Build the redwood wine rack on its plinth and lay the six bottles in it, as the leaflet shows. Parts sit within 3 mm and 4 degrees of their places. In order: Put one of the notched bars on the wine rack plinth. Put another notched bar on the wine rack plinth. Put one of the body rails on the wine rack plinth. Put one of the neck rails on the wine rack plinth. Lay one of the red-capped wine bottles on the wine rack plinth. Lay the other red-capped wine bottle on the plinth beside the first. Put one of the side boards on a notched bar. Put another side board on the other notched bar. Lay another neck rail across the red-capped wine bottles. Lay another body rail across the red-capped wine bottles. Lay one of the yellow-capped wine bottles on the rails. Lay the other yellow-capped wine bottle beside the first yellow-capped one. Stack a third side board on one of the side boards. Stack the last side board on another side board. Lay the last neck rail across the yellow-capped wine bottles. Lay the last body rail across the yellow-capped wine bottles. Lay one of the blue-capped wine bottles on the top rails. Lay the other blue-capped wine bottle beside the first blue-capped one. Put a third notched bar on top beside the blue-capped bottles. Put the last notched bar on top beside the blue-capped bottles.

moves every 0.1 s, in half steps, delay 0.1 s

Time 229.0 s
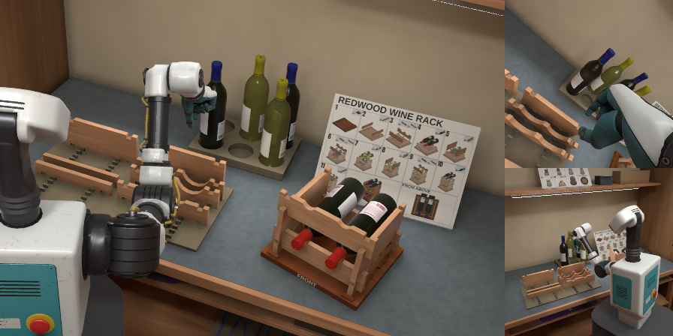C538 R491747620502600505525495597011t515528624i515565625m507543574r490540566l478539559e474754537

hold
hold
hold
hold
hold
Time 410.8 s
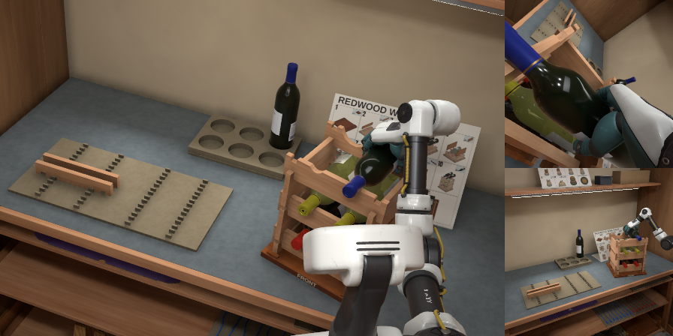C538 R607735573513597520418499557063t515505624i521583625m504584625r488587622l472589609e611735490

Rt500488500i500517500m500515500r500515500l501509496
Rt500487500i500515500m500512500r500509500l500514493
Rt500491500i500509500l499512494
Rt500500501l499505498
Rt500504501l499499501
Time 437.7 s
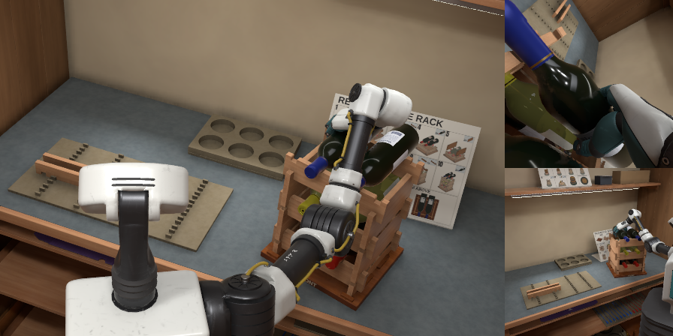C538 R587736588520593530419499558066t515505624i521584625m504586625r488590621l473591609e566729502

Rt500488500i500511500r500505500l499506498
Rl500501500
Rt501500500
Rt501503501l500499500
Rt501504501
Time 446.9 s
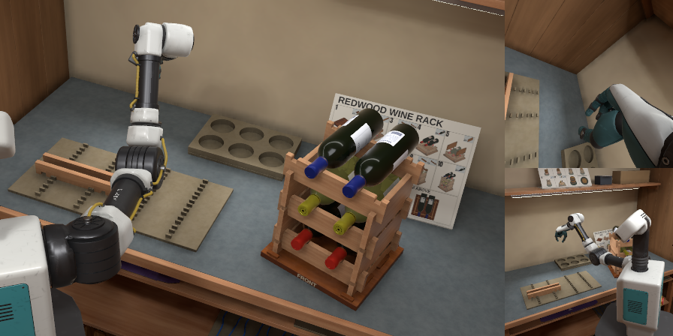C538 R459725633500597525443480579011t515528624i515565625m506544574r490540566l478539560e465732542

R430588486495532521500
R431588485497532522500
R429590481497532522500
R431588480497534522500
R431586478497534522500
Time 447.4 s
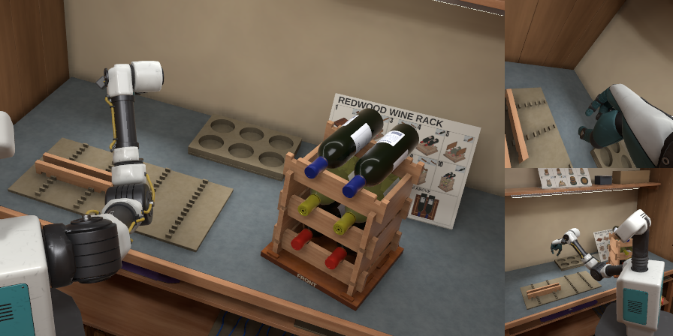C538 R444746630489597523469474591011t515528624i515565625m506544574r490540566l478539560e459754534

R431588478497532522500
R431590478499532523500
R431588480499532523500
R430590479498532525500
R431588480498532525500
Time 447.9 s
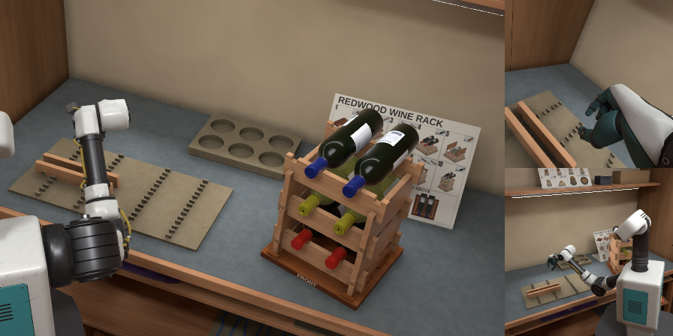C538 R427768626477594526500473596011t515528624i515565625m506544574r490540566l478539560e447771522

R434586480497530522500
R437582482498528521500
R446570483499524519500
R458554487500518514500
R476528493502512508500
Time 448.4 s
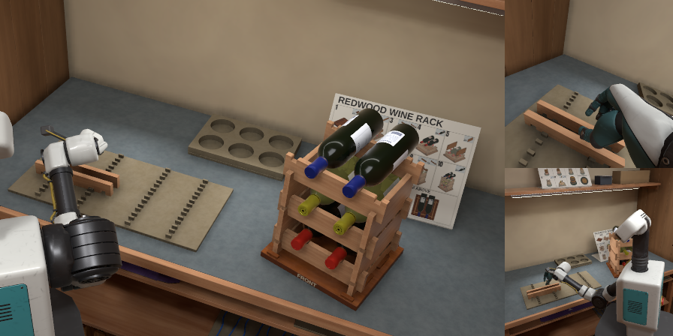C538 R412788622467589531527478594011t515528624i515565625m506544574r490540566l478539560e434779510

R489510495
hold
R499496497
hold
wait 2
R500496500
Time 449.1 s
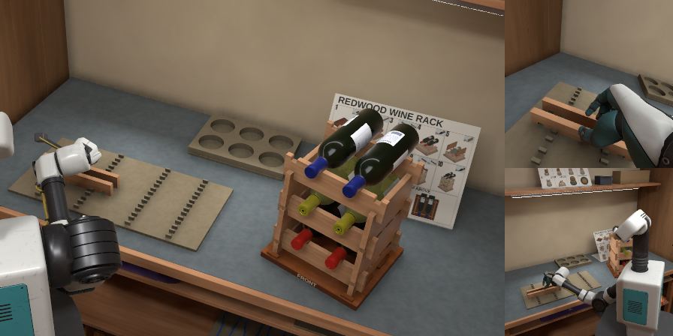C538 R409793621465588533533479592011t515528624i515565625m506544574r490540566l478539560e432780507

hold
hold
hold
R499506497
R499516497
R499528497497498501500
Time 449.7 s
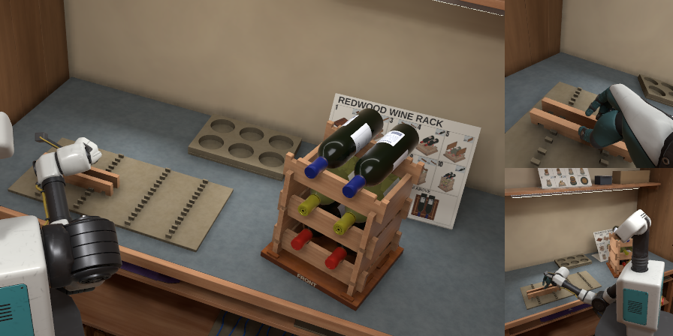C538 R409793622465588533533478592011t515528624i515565625m506544574r490540566l478539560e432780508

R499532497
R499532497500500500500
R498528496
R498516496
hold
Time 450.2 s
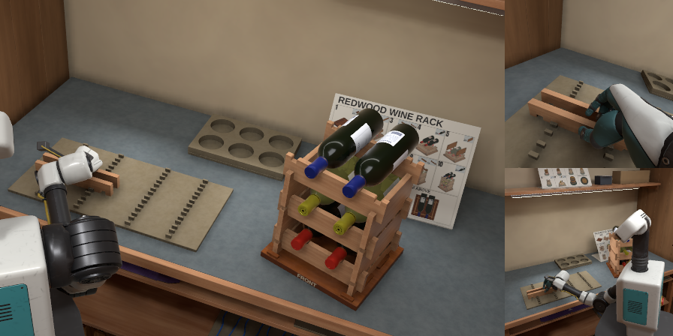C538 R409800621465588532533479592011t515528624i515565625m506544574r490540566l478539560e433781506

hold
hold
Rt500505500i500497500
hold
Rt500505500i500497500
Rt500504500i500497500
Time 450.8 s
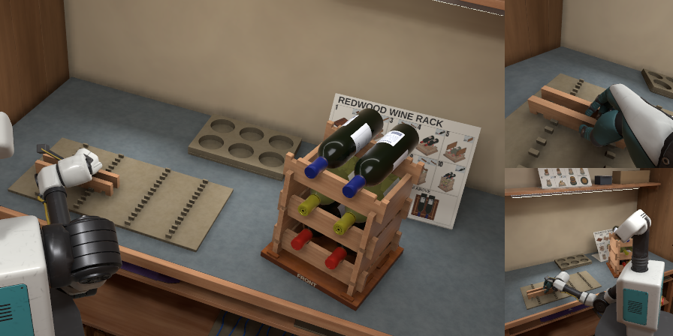C538 R409802621465588532533479592006t515532624i515563625m506544574r490540566l478539560e433781506

Rt500504500i500497500
Rt500499500i501496500
R498496499t500501500i500500501
Rt500506498i500496499m500500499r500500499l501500499
Rt501511496i501493497m500500497r500500497l501500497
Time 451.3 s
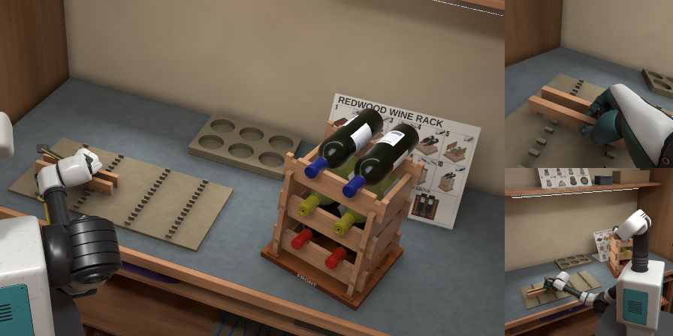C538 R409802621465588532533479592004t515533625i516561626m506544574r490540566l478539560e433781506

Rt501511497i502491497
Rt501511497i502491497m500500497r500500497l501500497
Rm500500497r500500497l501500497
Ri501491497m500500497
Rm500500497r500500497l500500498
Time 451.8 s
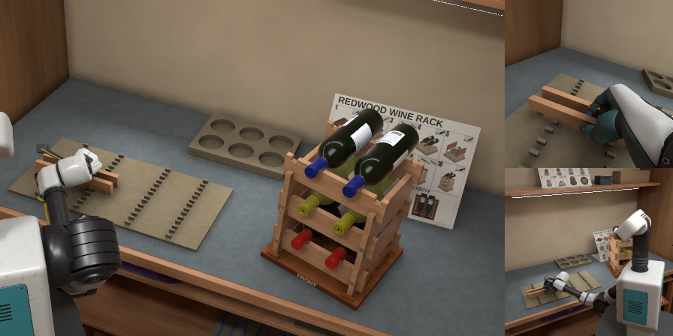C538 R409802621465588532533479592002t516535624i516560625m506544570r490540561l479539555e433781506

Rm500500497r500500497l500500498
Rl501499501
Rl501500501
Rm500500499
Rl501500501
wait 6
R499478497
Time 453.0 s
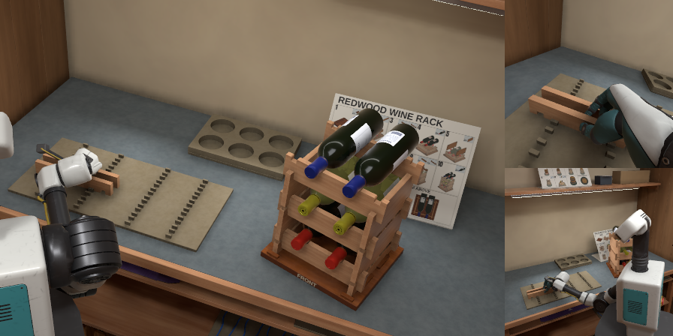C538 R409802621465588532533479592002t516535624i516560625m507544566r490540559l480539555e433781506

R501460498
R514444497502506501500
R532444492500512500500
R555438486500524500500
R573430484500532500500
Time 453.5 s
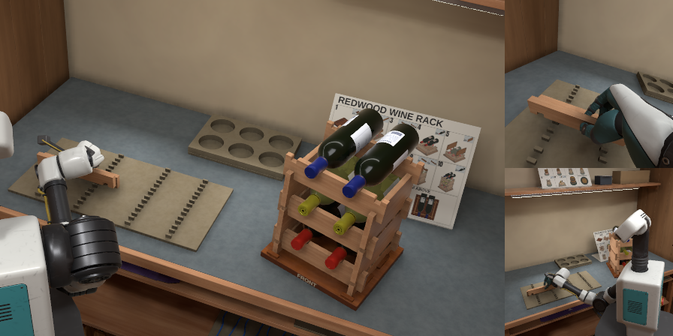C538 R411794621466588534536479591002t515535624i516560625m507544566r490540559l480539555e433781507

R589426483502538501500
R596426483502542501500
R598428484500542500500
R598430487500542500500
R600430488500542500500
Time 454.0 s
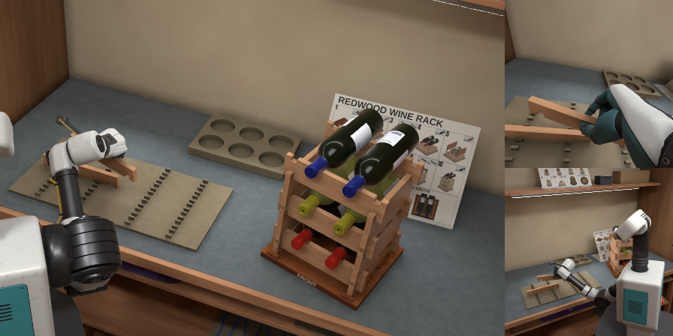C538 R432778618477587543561479576002t515535624i516560625m507544566r490540559l480539555e439781509

R600430490501542498500
R600430490501542498500
R599432492498542499500
R599432492498542499500
R601430493498542499500
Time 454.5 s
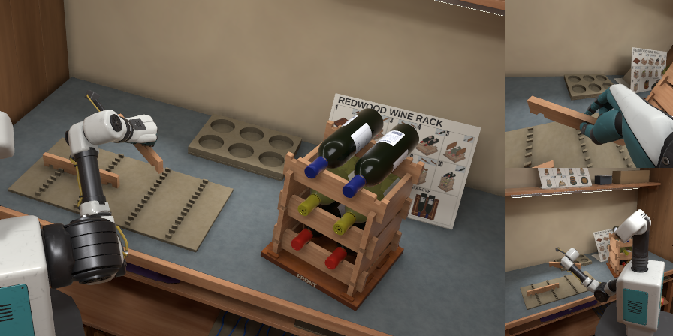C538 R457762617492587548583479551002t515535624i516560625m507544566r490540559l480539555e449775518

R601432493499542497500
R602434492498542499500
R602438489500542500500
R605438484500542500500
R605442479501540498500
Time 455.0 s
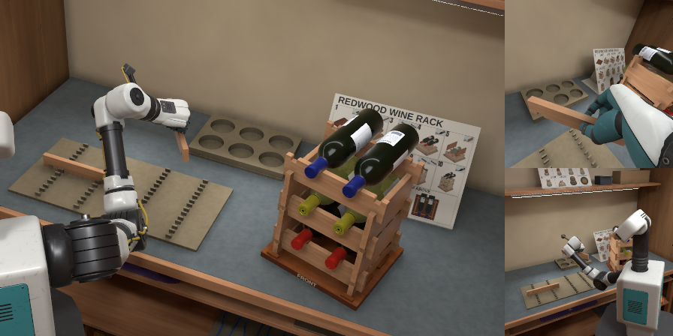C538 R482748616509588547596479520002t515535624i516560625m507544566r490540559l480539555e458764528

R606444475499536497500
R605448469498534499500
R607448466500534500500
R606452465500534500500
R607456463500532500500
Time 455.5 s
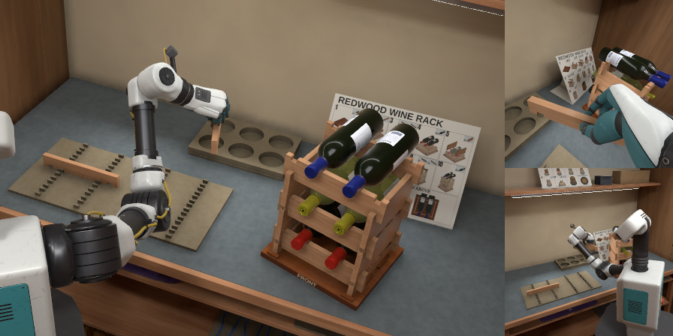C538 R509736610523588542597479491002t515535624i516560625m507544566r490540559l480539555e471753533

R607456459500532500500
R607458456500530500500
R606460453501530498500
R604462452501528498500
R606462451500528500500
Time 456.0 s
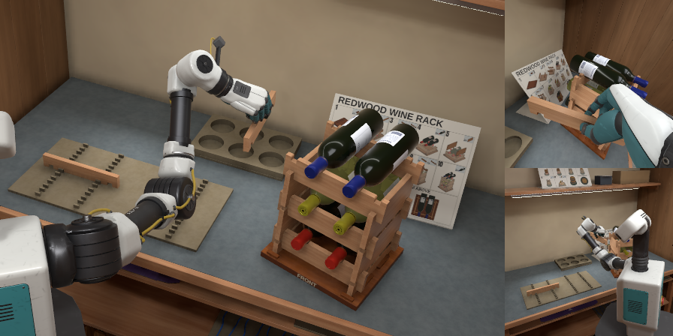C538 R535727601533588534592479466002t515535624i516560625m507544566r490540559l480539555e484742534

R604464449500526500500
R598468450500524500500
R589472454500522500500
R573476460500518500500
R553480468499514497500
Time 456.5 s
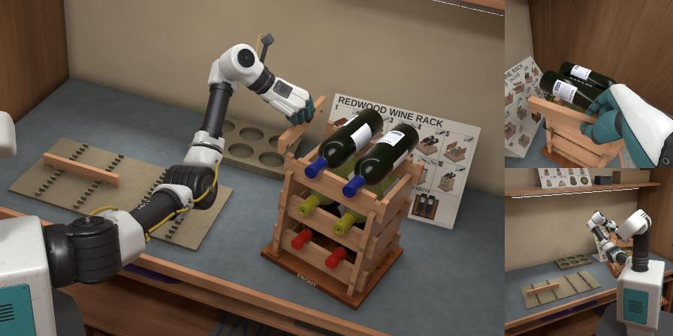C538 R560720590539588527583480448002t515535624i516560625m507544566r490540559l480539555e494731532

R528488480499508497500
hold
hold
hold
hold
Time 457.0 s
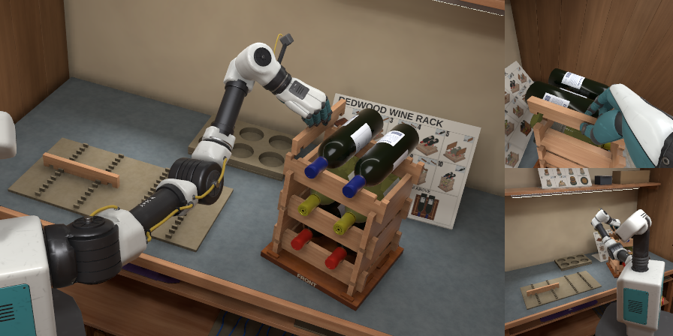C538 R567718587541588524579479443002t515535624i516560625m507544566r490540559l480539555e496727532

hold
R496496495
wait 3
R499498494503502502500
R499500494504502505500
R501502496506504506500
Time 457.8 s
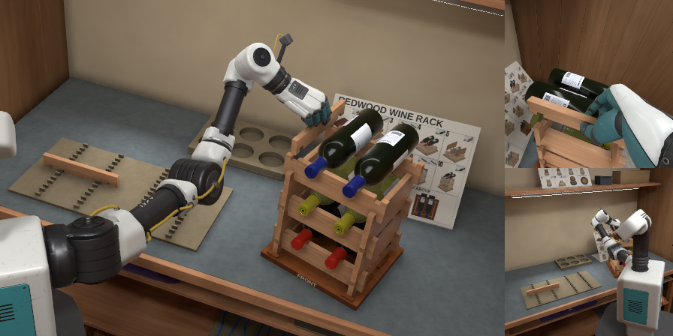C538 R567718586541588524579479442002t515535624i516560625m507544566r490540559l480539555e496728531

R499504497506504506500
R498508496
R498512496
R498518496502500501500
R498520496
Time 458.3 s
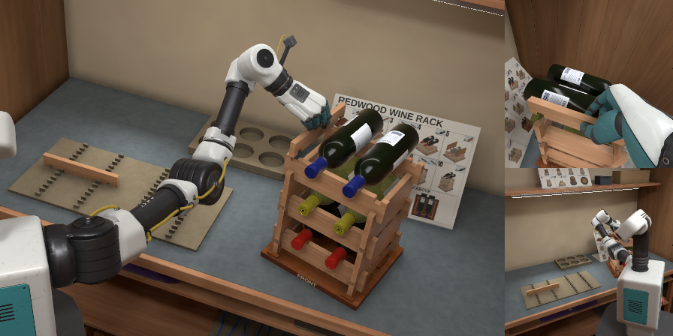C538 R567720587538589526578484440002t515535624i516560625m507544566r490540559l480539555e497728531

R498518496
R499516494
R499516494
R498516496
R498518496
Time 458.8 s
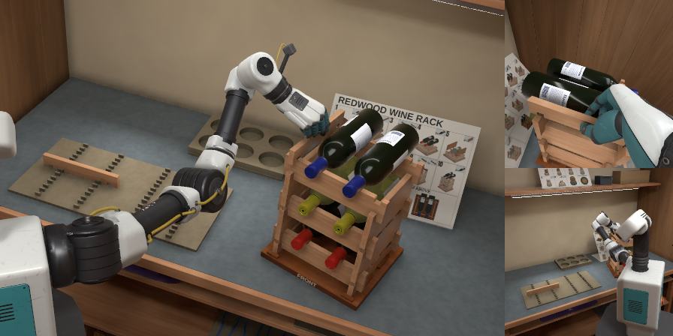C538 R567726586537589527578485440002t515535624i516560625m507544566r490540559l480539555e498732529

R498518496
R498512496
hold
hold
Rt499496500i499502500l500499501
Rt500497500
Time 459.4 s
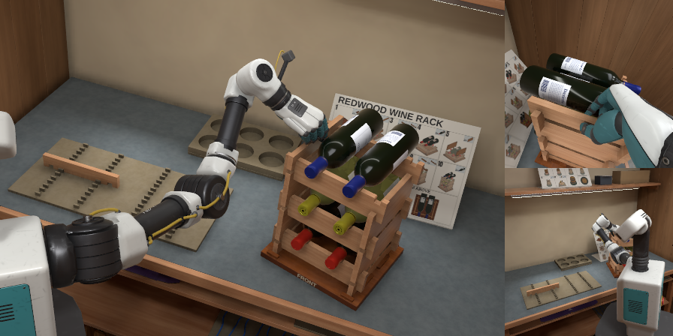C538 R567730587537589527578485440002t515535624i516560625m507544566r490540559l480539555e500734527

Rt501497499
Rt501497500i500502500l500499501
Rt499495500i500502500
Rt498494500i500502500
Ri500502500l501500501
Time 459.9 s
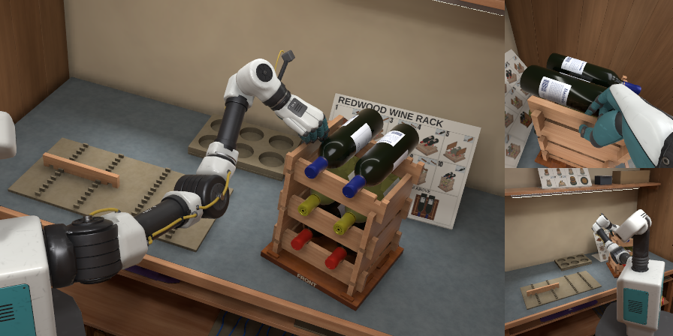C538 R567730587537589527578485440007t515531624i516562625m507544566r490540558l479537556e500734528

Rt499498500
Rl501500501
hold
Ri500500501
Ri500499500l501499501
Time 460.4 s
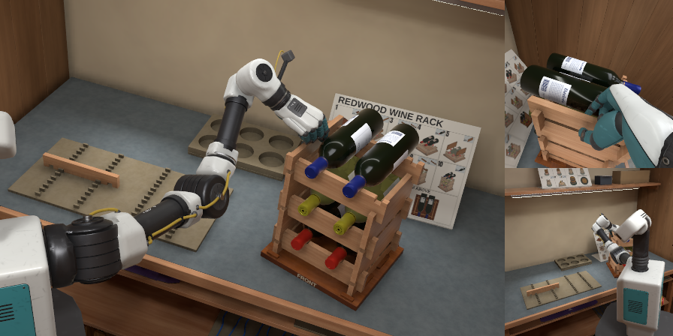C538 R567730587537589527578485440012t514526624i516562625m507544566r490540558l479537557e500734528

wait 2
Ri499501500
R498492496l501500501
R498470496i499502501
R498446496
R498428496i501501500l501499501
R496428495
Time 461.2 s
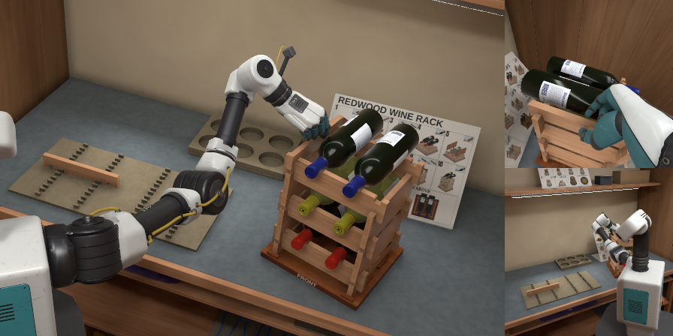C538 R567725587537589527578485440012t514526624i515563625m507544566r490540558l480536558e498731529

R498450496
Ri501500500
Ri501500500
hold
Ri501500500
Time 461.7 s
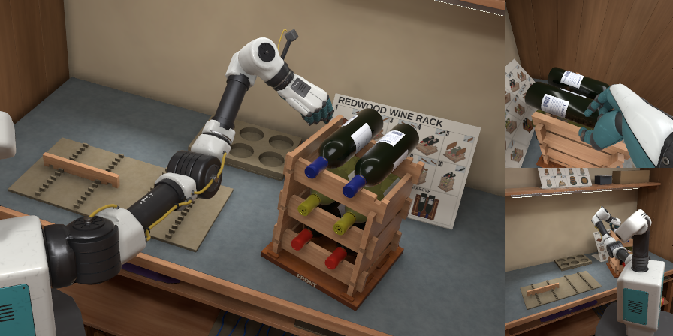C538 R567716587537589526579485440012t514526624i517563625m507544566r490540558l480535559e495724533

Rt501500500i500502500m500500504r500500503l500501500
Ri498503500m500500506r500500504l499502502
Rt501488500i498515500m500500506r500499503l499502501
Rt501476501i499524501m500500505r500500502l500502502
Rt501470501i499534500m500500502r500500502l500502500
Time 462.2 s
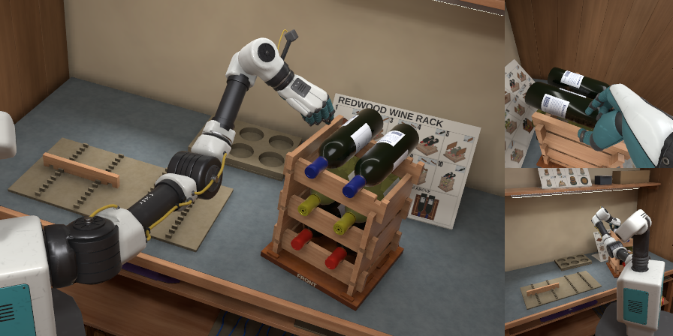C538 R567716587537589527578485440022t515521624i516572625m507544572r491539562l479537560e495724533

Rt501472498i500528498m500500502
Rr500500502
Ri500506498l500501499
Rr500500502
hold
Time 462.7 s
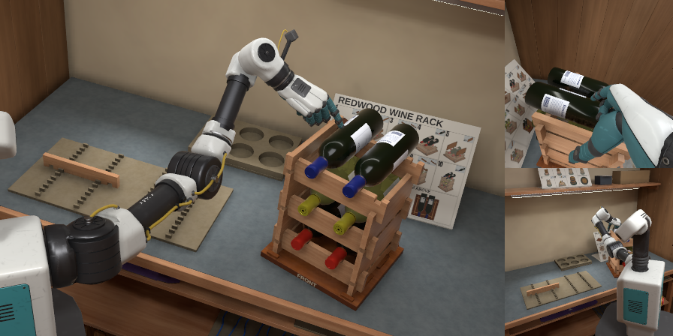C538 R567716587537589527578485440071t516489623i515605624m507544574r491539565l479539559e495724533

Rr499501501
hold
Rt500503501i500497501
R488498499498498499500t500518502i500482502
R478502504497492498500
R457508514495486497500t500514500i500486500
R438514521492480494500t500511500i500489500
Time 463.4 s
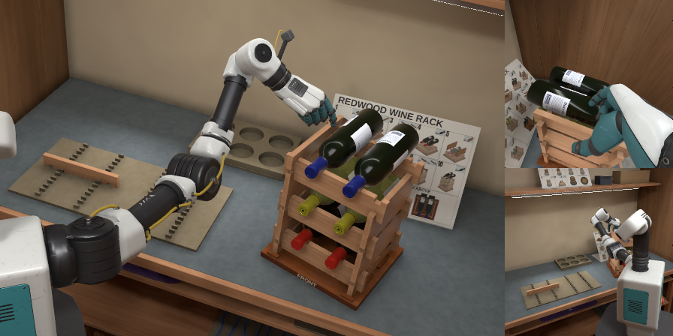C538 R565717588537589526580483443047t516504625i515589626m507544574r490540566l479539559e495725533

R415520530490472493500t499513500i500488500
R401526537488466492500t500515500i500488500
R392532538488464492500t500511500i500488500
R389536539488462492500t500509500i500489500
R392536536487462494500t500508500i500495500
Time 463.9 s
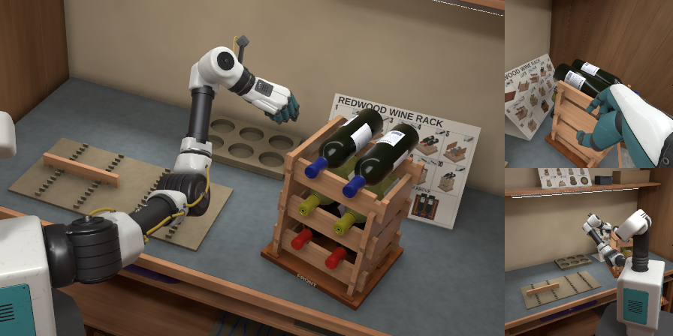C538 R544723596536589528590474465021t515521625i515572626m507544574r490540566l479539559e490738532

R393538534487464494500t500503500i500495500
R393540534489464495500t500504500
R391544533489464495500t500503499i500494499m500500499
R392546531489464495500t500502500i500499500m499500500
R393548530489464498500
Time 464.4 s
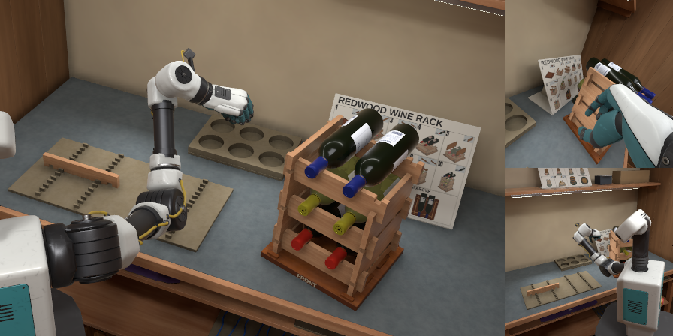C538 R518734605532590529594467496010t515528624i515564625m507544574r490540566l479539559e478751532

R396548526489466498500m500500501
R397550525491466499500
R395552523491466499500
R395556523491466499500
R396556522491466499500
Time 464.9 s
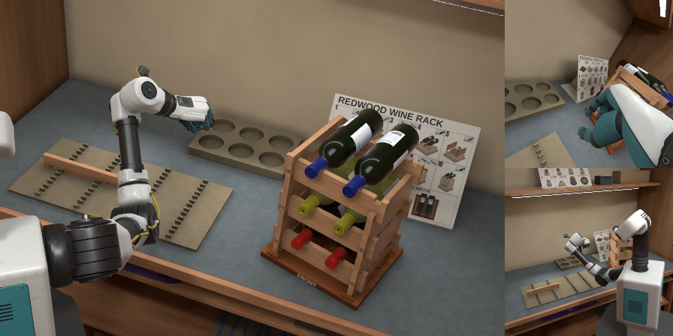C538 R493747611526592530591467526011t515528625i515565626m506544575r490540566l479539559e464761529

R397558520491466499500
R399556521493466500500
R399556521490468501500
R396556522490468501500
R395554523491466499500
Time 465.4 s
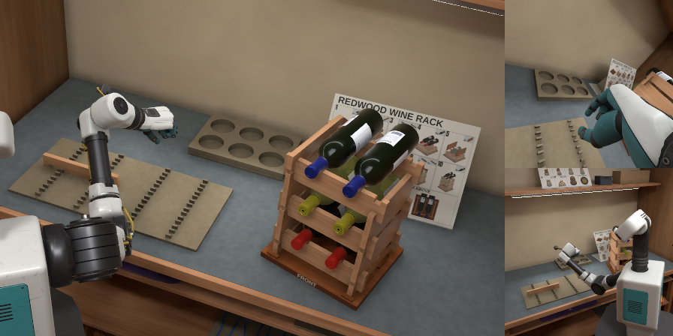C538 R469761617518594528580469552011t515528625i515565626m506544575r490540566l479539559e450768524

R396554522493466500500
R396554522491466499500
R395554523491468499500
R396554526491468499500
R397552525491468499500
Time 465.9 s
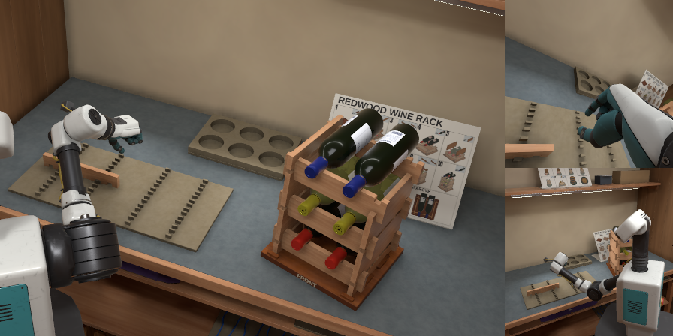C538 R443775623512596525562473573011t515528625i515565626m506544575r490540566l479539559e436770521

R397552525491466499500
R398550523492466497500
R401550522494468498500
R413542518494472498500
R429532515496478499500
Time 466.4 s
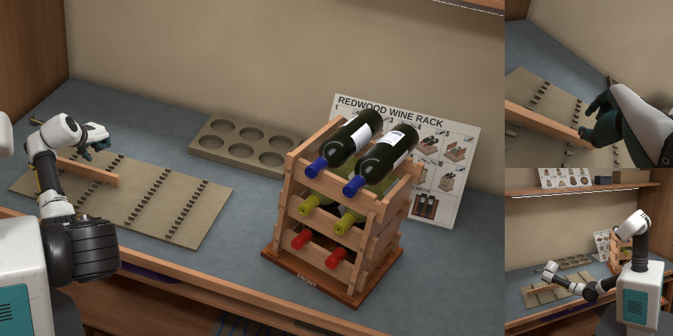C538 R419788629508598521540478589011t515528625i515565626m506544575r490540566l479539559e426766521

R457518510497486501500
R479506503
hold
R499496497
hold
R499500497
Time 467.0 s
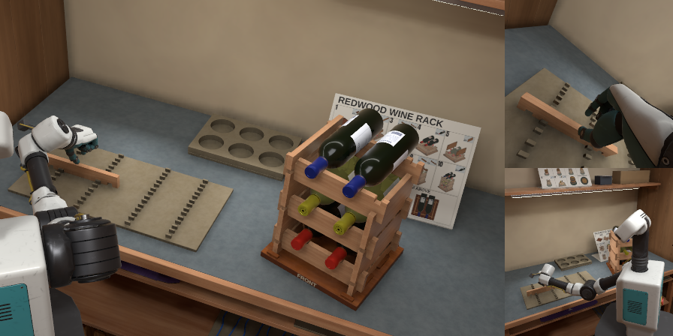C538 R412792630506598519532480592011t515528625i515565626m506544575r490540566l479539559e423762522

R498510499
R498522499
R500530500
R501532498
R499530497
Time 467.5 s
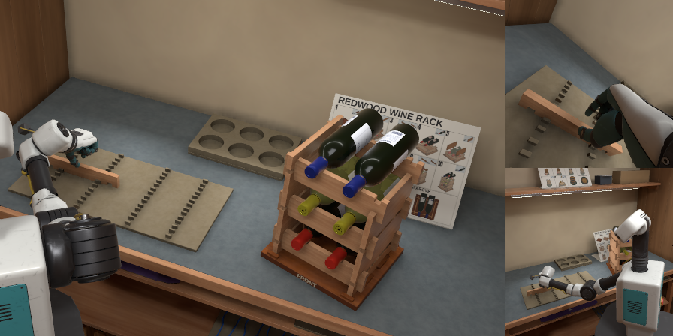C538 R412796631506598519533480592011t515528625i515565626m506544575r490540566l479539559e423762522

R498524496
R498512496
hold
hold
hold
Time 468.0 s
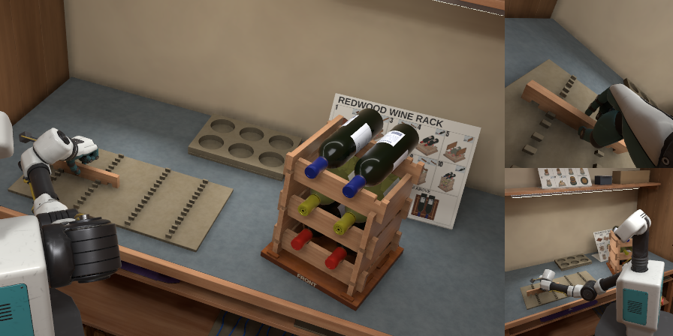C538 R412802631506598519533480592011t515528625i515565626m506544575r490540566l479539559e423763521

hold
hold
R500496500
R500496500501500498500
hold
R499496497
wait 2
Rt500506500i500494500
hold
Rt500506500i501494500
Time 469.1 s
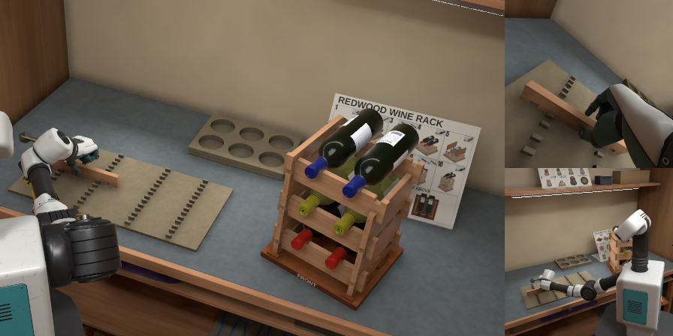C538 R412802631507598520532479592010t515529625i515564626m506544575r490540566l479539559e423763522

Rt500501500i501494500
Rt500503499i501496499
Rt500508497i501493497m500500498r500500499l500500499
Rt501513496i501491496m500500497r500500497l501500497
hold
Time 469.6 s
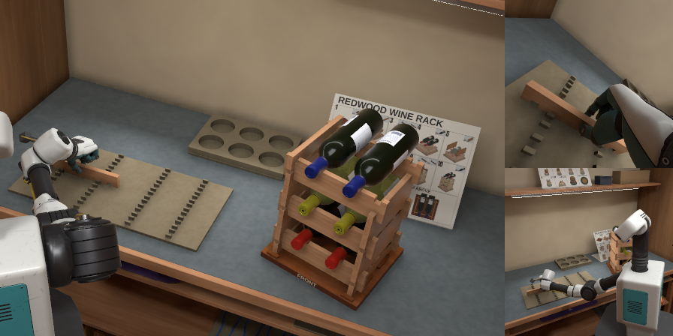C538 R412802631507598520532479592004t515532625i516558626m506544574r490540566l479539559e423763522

Ri501491497m500500497r500500497l501501497
Rt501511497m500500497r500500497l501501498
Rm500500497l500500498
Rm500500497r500500497l500500498
hold
Rm500500497r500501497l501499501
hold
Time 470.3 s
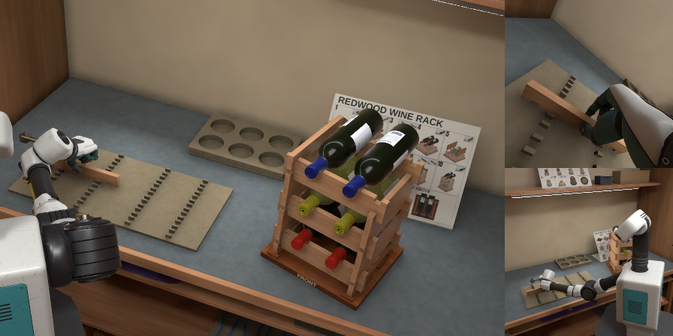C538 R412802631507598520532479592003t515533624i516558625m507544567r490540559l479540554e423763522

hold
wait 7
R499476497
R501454498
R505422496500496500500
R513402495500492500500
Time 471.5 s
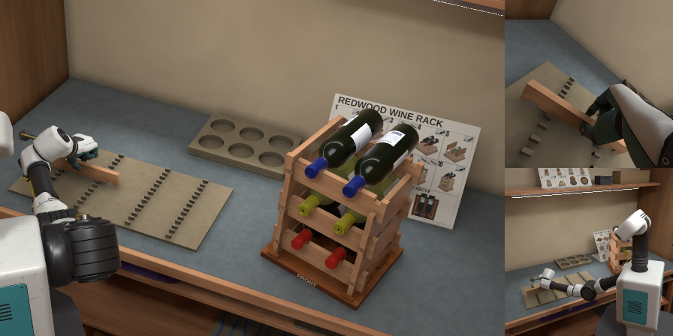C538 R412798631507598520533479592003t515533624i516558625m507544566r490541558l479539555e423763522

R527386492500486500500
R538380490500480500500
R552380487500472500500
R559382487500468500500
R566386484500464500500
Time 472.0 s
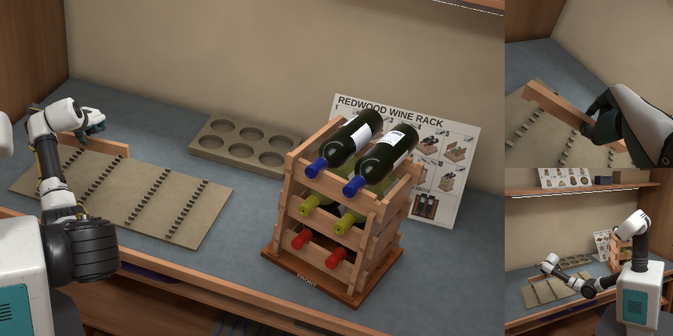C538 R419774630504598521520479596003t515533624i516558625m507544566r490541558l479539555e427762524

R569388484500462500500
R573390484500460500500
R573392484498460499500
R574392483500460500500
R574390483500460500500
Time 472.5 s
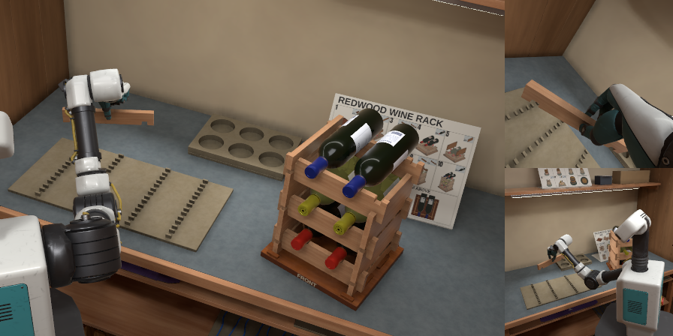C538 R435748627498598521490479597003t515533624i516558625m507544566r490541558l479539555e444756532

R574390483500460500500
R573390484499462502500
R572392483499462502500
R572392483499462502500
R570394482500464500500
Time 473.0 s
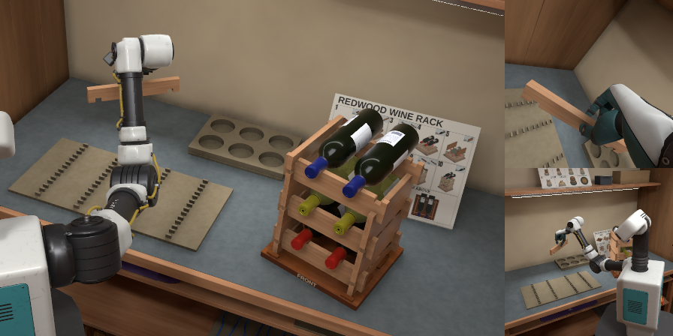C538 R453724624492598519460479589003t515533624i516558625m507544566r490541558l479539555e464739540

R567396483500466500500
R554412484502472501500
R542430487502478501500
R523460491500486500500
R509480494
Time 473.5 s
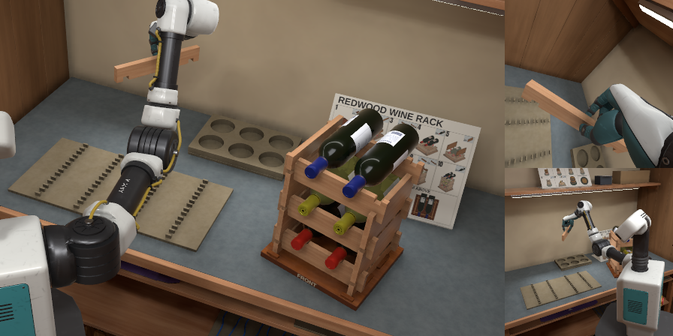C538 R468702621486598516439479576003t515533624i516558625m507544566r490541558l479539555e472715542

hold
hold
hold
R498496496
hold
